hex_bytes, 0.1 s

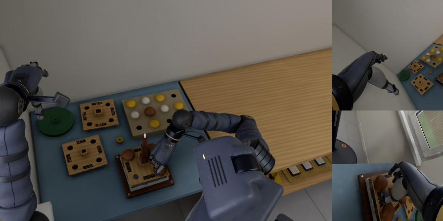R 50 1096 634, -20 98 8, -42 -1 -91, 35, tips 15 13 113, 16 82 115, 6 43 67, -10 42 59, -22 41 54. L -272 605 541, -4 94 33, 10 34 -94, 96, tips 15 12 123, 21 -106 124, 4 -106 125, -13 -107 122, -28 -104 102. Base. Camera 1199, 5 77 64, 100 -7 0

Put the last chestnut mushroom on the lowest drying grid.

7E57A177D8008008009D48008008008008008008008018188008008007F38137FA800800800800800800000800800800800800800800800800800800800800800800800800800
